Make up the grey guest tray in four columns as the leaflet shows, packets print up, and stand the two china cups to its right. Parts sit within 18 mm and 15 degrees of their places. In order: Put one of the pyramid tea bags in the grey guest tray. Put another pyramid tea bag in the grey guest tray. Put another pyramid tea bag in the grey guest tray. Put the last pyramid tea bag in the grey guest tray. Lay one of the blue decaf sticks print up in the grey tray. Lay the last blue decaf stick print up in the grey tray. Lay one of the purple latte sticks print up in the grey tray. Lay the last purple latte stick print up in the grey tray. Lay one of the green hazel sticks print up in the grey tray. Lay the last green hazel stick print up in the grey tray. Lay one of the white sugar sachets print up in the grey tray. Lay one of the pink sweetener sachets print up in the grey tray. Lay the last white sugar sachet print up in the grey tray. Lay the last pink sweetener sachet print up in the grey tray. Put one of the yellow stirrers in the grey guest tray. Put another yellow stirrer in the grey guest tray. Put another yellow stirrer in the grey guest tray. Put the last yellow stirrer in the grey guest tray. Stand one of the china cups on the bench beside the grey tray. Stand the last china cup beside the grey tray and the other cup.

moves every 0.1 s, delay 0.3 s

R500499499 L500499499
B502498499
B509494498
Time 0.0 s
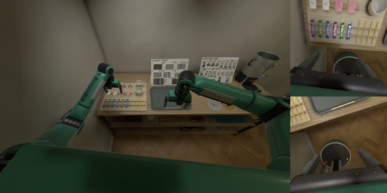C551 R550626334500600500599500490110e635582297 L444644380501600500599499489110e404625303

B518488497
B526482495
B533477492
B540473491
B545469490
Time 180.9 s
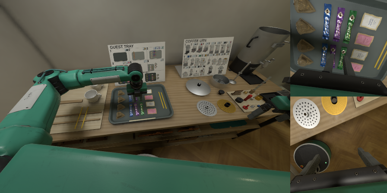C550 R637599300500600500600500490110e664550211 L490624346500600500599500512026e398573330

L450499485
L450499485
L449500484
L450500485e464487456
L451499485
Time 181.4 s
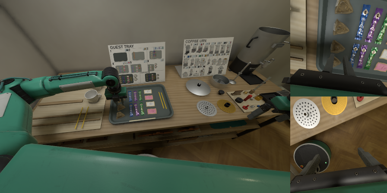C550 R637599300500600500600500490110e664550211 L463625338501600500599499511026e373571313

L450499485
L450500484500501501500
L452500485
L455499486500500500500
L463499489
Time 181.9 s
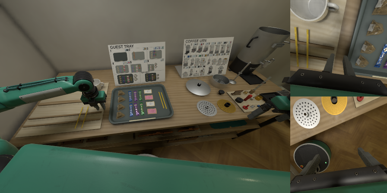C550 R637599300500600500600500490110e664551212 L435625330501600500599499511026e352564287

L471500491
L482500494
L492499497
hold
hold
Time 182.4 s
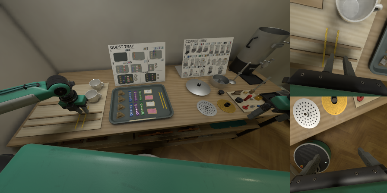C550 R637599301500600500600500490110e665551212 L413625324500600500599500510026e344558263

hold
hold
L501500499
hold
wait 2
L499509500
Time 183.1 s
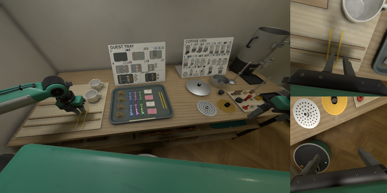C550 R637599301500600500600500490110e665551212 L412625324500600500599500510026e343557261

L498519501
L499522500
L499519499
L499513499
L500509499500500500474
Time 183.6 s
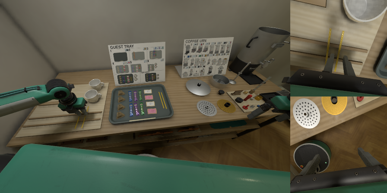C550 R637599301500600500600500490110e665551212 L411630324500600500599500510026e344558262

hold
L500500500500501500500
hold
hold
hold
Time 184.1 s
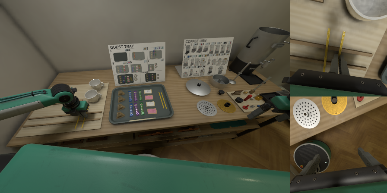C550 R637599301500600500600500490110e665551212 L411636324500600500599500510005e344559263

hold
L500498499
L500496499
L500490499
L500482499
L500473499500499500500
L501467500
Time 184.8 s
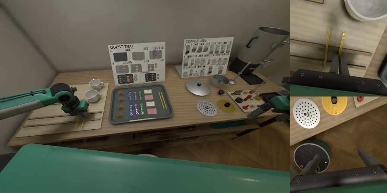C550 R637599301500600500600500490110e665551212 L411635324500600500600500510005e344559263

L506466501
L512469503
L517479505
L518490505
L512496503
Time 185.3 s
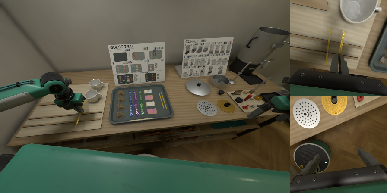C550 R637599301500600500600500490110e665551212 L413619325500600500599500511005e344557262

hold
hold
hold
L511499503e504499515
L524499507
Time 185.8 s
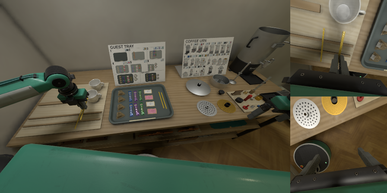C550 R637599301500600500600500490110e665551212 L419615326500600500599500511005e345559269

L535499510
L542500512
L547500513
L549500514
L550499514
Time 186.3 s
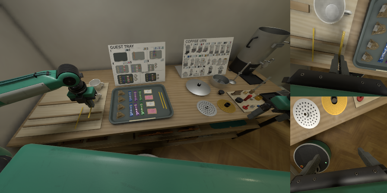C550 R637599301500600500600500490110e665551212 L431615330500600499599500511005e349560280

L550499514e539504549
L550499514
L549499514
L549499514
L549499514501499499500
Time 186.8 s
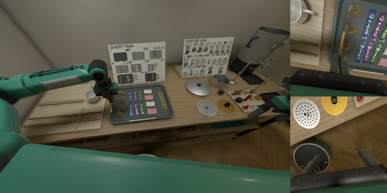C550 R637599300500600500600500490110e664550212 L459615338500600499599501511005e367565308

L550500514
L549500514
L548500514e549498524
L549500514
L549504514
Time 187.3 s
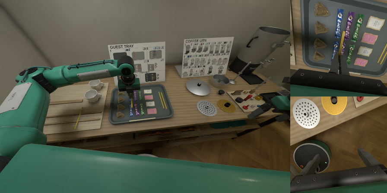C550 R637599300500600500600500490110e664551211 L484615345500600499599500511005e392568328

L548508514
L547514513501500500500
L544520513
L536527511
L528532508
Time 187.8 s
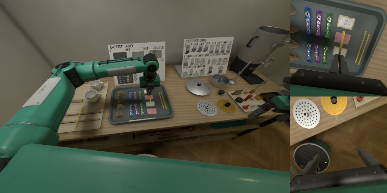C550 R637599300500600500600500490110e664551211 L514617353500600499599500512005e419568339

L516530505e517514498
L506526502e508510498
L500519500
L498512499
L498505499
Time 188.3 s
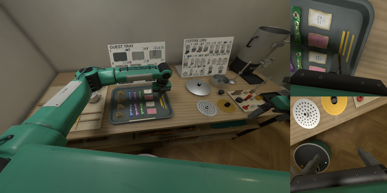C550 R637599300500600500600500490110e664551211 L530633358500600500599500512005e438576340

hold
hold
L499499500
L499499500500499500510
L499499499500499500505
L499499499500500500500
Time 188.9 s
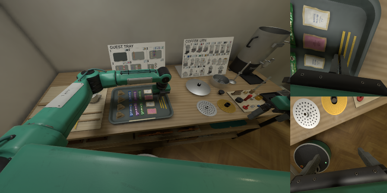C550 R637599300500600500600500490110e664550211 L530637358500600500599500512005e438578340

L499497499
L499494499
L497486499
L492479498
L478478493
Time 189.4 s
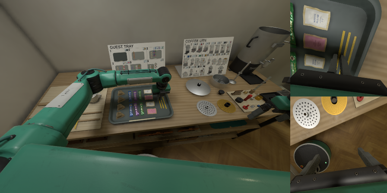C550 R637599300500600500600500490110e664550211 L530637358500600500599500512010e438578340

L463481489
L453485487e455492495
L450490485500500500516e451494491
L449494484e452496488
L448496484499501500500
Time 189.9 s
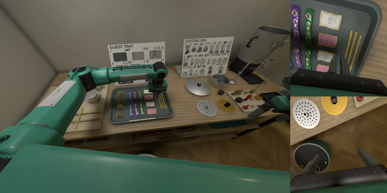C550 R637599300500600500600500490110e664550211 L521628355500600500599500512010e428574340

L447498485
L447499485
L447500484
L448500484
L447500484e454492468
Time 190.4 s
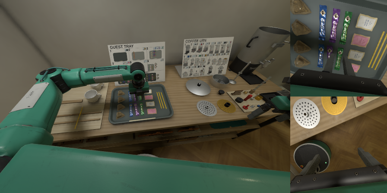C550 R637599300500600500600500490110e664550211 L493625348500600500599499511026e400572332

L448499485
L448499485
L447500484
L447500484
L448499485
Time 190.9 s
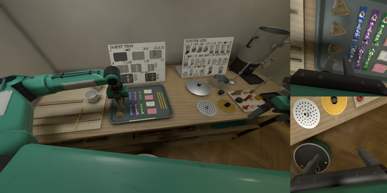C550 R637599300500600500600500490110e664550211 L465624340500600500599500511026e374569315

L448499485
L448500485
L448500485500501500500
L450499485
L451499485
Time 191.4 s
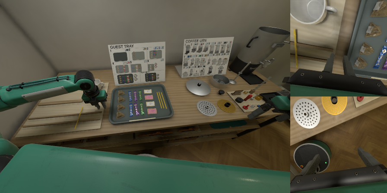C550 R637599300500600500600500490110e664551212 L436624332500600500599499511026e353565288

L457499487
L464500490
L474500492
L487499495
L496499498
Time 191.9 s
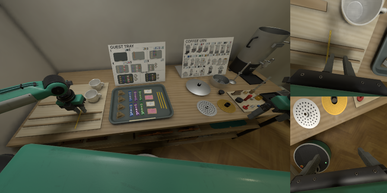C550 R637599301500600500600500490110e665551212 L409625325501600500599499510026e343557260

L499500500500500501500
L500500500
L500501499
L500509499
L499518499
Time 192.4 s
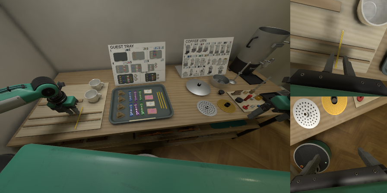C550 R637599301500600500600500490110e665551212 L402625323500600500599500510026e342555253

L499521499
L499519500
L500514500
L500508499500500500474
L500503499
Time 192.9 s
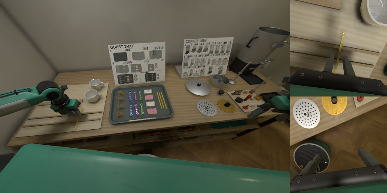C550 R637599301500600500600500490110e665551212 L402631323500600500599500510026e342555254

hold
hold
hold
hold
hold
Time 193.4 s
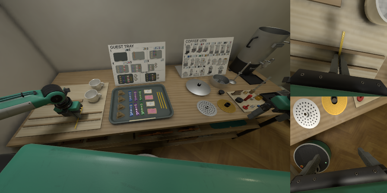C550 R637599301500600500600500490110e665551212 L402636323500600500599500510005e343556255

L500498499
L500496499
L500490499
L500483499
L500475499
L501471500
L506471501
L513474503
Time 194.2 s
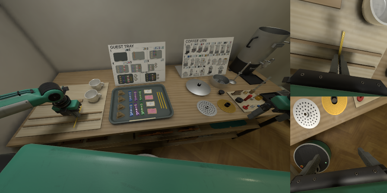C550 R637599301500600500600500490110e665551212 L402632323500600500599500510005e342555254

L517483505
L518492505
L511498502
hold
L500499499
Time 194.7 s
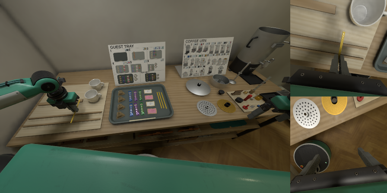C550 R637599301500600500600500490110e665551212 L407618325500600500599500510005e343556257

hold
L502500500
L512500503
Re499500501 L524500507e506504527
L535499510e510507540
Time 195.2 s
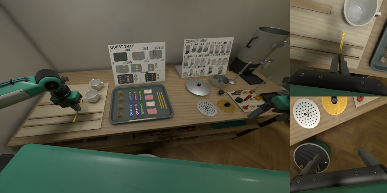C550 R637599301500600500600500490110e665551212 L410617325500600500599500510005e343557260

L543499512e515507549
L549500513e521510555
L551499514
L551500513
L551499514
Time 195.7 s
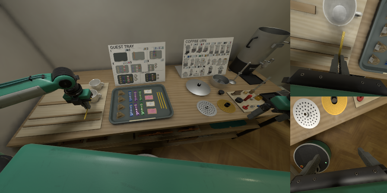C550 R637599301500600500600500490110e665551212 L425618329500600500599500510005e348560277

L552499514
L551499514e539506546
L550499514e541505542
L551499514501499499500e544504539
L552500514e546505536
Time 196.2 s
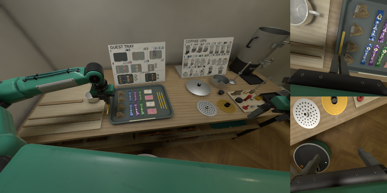C550 R637599300500600500600500490110e664551212 L453618337499600499599501510005e365566306

L551500514e546503532
L550499514
L550499514
L551502514
L551505514
